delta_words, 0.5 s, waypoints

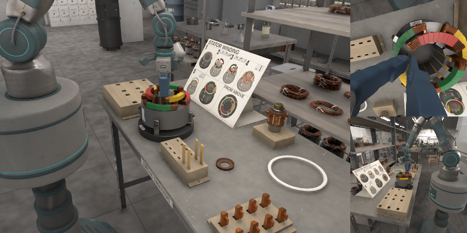R -37 398 933, -1 100 2, 3 -2 100, 3. Base. Camera 567, 0 46 89, 100 0 0

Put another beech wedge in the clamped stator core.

R right 1 up 26 away 3 tipaway 0 open 15 B500500500
